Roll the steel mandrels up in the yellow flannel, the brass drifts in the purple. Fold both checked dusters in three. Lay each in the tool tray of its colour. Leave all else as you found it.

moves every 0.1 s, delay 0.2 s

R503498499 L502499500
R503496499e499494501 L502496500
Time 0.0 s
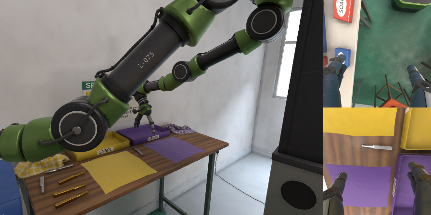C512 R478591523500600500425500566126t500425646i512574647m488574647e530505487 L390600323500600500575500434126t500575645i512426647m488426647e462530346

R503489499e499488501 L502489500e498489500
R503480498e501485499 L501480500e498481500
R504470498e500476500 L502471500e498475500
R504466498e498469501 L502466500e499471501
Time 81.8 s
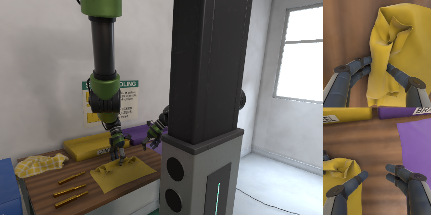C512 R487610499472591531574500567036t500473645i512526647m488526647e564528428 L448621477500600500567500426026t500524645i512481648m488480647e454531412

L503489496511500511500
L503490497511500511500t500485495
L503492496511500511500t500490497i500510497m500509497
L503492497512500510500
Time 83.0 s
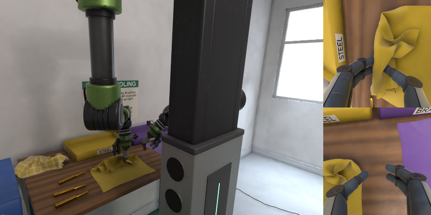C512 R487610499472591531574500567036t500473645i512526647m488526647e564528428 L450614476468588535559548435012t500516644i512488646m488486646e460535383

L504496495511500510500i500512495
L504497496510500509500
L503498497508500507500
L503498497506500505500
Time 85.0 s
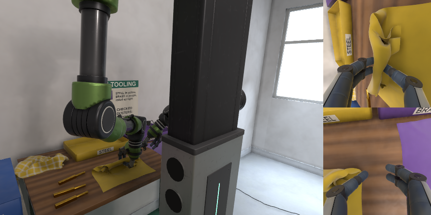C512 R487610498472591531574500567036t500473645i512526647m488526647e564528428 L459616465455574550550567445012t500516644i512488646m488487646e456534368

L504507497496500496500
L502505498496500496500
hold
hold
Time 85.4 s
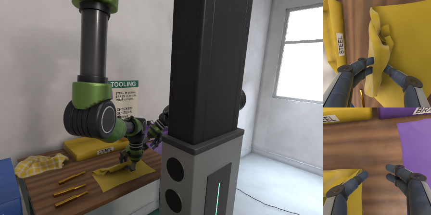C512 R487610498472591531574500567036t500473645i512526647m488526647e564528428 L460618464458578546552562442012t500516644i512488646m488487646e457534369

hold
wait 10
L500499499499500499500
L500499499497500498500t500492497i500506497m500506497
L501498499496500496500t500503500i500494499m500494499
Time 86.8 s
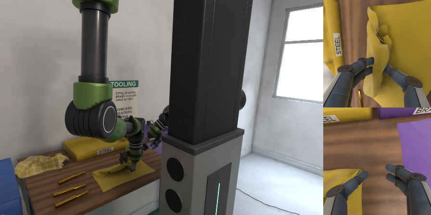C512 R487610498472591531574500567036t500473645i512526647m488526647e564528428 L460619464459579546553561441012t500516644i512488646m488487646e457534369

L502498498494500495500t500512501i500484500m500486500
L502498498493500493500t500514502i500483501m500484501
L502499497491500492500m500489501
L502499497491500492500i500494500
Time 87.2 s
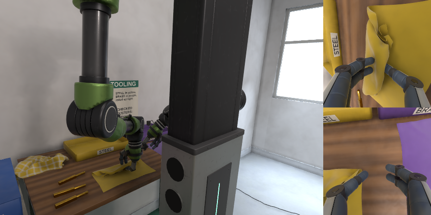C512 R487610498472591531574500567036t500473645i512526647m488526647e564528428 L461618463463584541556555438032t500526645i512476646m488476646e458534371

L502499497491500492500t500501500i500498500
L503498497492500492500
L502497498493500493500
L502497499495500495500
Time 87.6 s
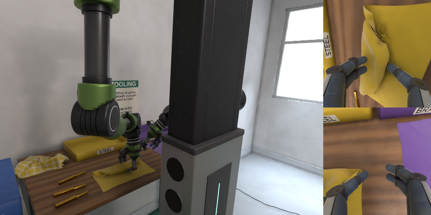C512 R487610498472591531574500567036t500473645i512526647m488526647e564528428 L462618462470589533560545433042t500530646i512471647m488471646e459535374

hold
hold
hold
hold
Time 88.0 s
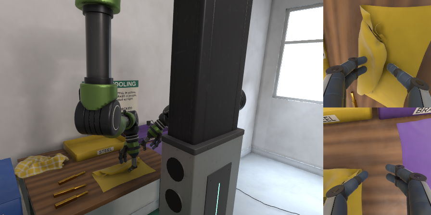C512 R487610498472591531574500567036t500473645i512526647m488526647e564528428 L462618462475593528562538431042t500530646i512471647m488471646e459535376

L500496499498500499500
L499493500497500497500
L497487501495500496500
L495483501494500495500
L492481502495500495500
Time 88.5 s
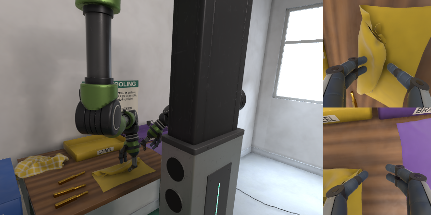C512 R487610498472591531574500567036t500473645i512526647m488526647e564528428 L462616462477594526563535430042t500530646i512471647m488471646e460535377

L490482503495500496500
L489486504497500497500
L491490503
L494494502499500499500
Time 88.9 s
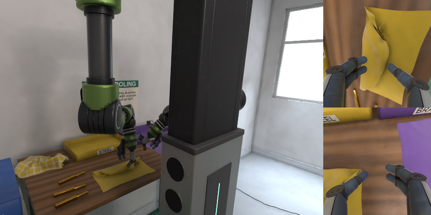C512 R487610499472591531574500567036t500473645i512526647m488526647e564528428 L460611462481596521564528428042t500530646i512471647m488471646e460535379

hold
L499498500
hold
hold
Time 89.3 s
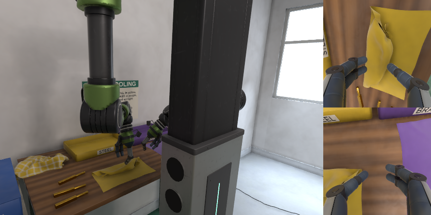C512 R487610499472591531574500567036t500473645i512526647m488526647e564528428 L458609463483597519564526428042t500530646i512471647m488471646e460535380

L503502498t500495500i500505500m500505500
L506505496499500500500
L510509493499500499500t500495500i500505500
L512513492t500498500i500501500m500501500
L512516492499500499500t500493498i500505499m500505499
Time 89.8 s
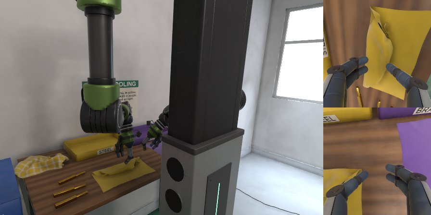C512 R487610499472591531574500567036t500473645i512526647m488526647e564528428 L459610463483597519564525428033t500525646i512475647m488475646e460535380

L510518494t500498500i500502500m500501500
L507518496t500494498i500505499m500505499
L504517497t500502501i500500501m500500501
L503514498
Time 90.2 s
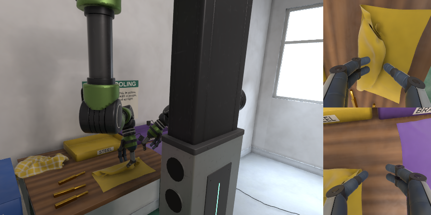C512 R487610498472591531574500567036t500473645i512526647m488526647e564528428 L462615461483597518565524428026t500521645i512478646m488478646e460535380

L502510498i500499500
L501506499
hold
L500501499
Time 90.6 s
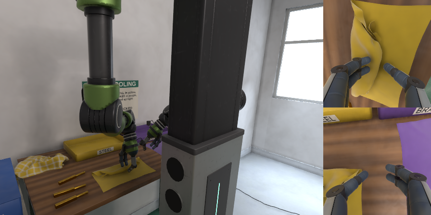C512 R487610499472591531574500567036t500473645i512526647m488526647e564528428 L463620460483597518565524428028t500523646i512478646m488478647e460535381

hold
hold
hold
Lt500495500i500503501m500505500
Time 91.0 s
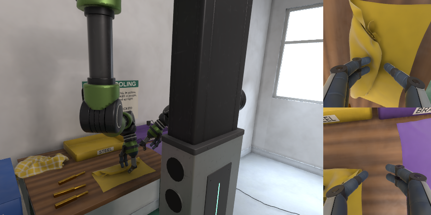C512 R487610498472591531574500567036t500473645i512526647m488526647e564528428 L463620460483597518565524428028t500523646i512478646m488478647e460535381

Li500504501m500506500
Lt500495500i500505500m500506500
Lt500495500i500506500m500506500
Lt500495500i500506500m500506500
Lt500495500i500506500m500506500
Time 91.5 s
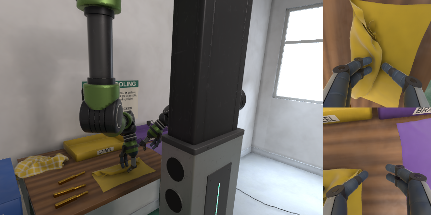C512 R487610498472591531574500567036t500473645i512526647m488526647e564528428 L463620460483597518565525428015t500516646i512483647m488485647e460535380

Lt500495500i500506500m500506500
Lt500495500i500506500m500506500
Lt500495500i500506500m500506500
Lt500494500i500505500m500506500
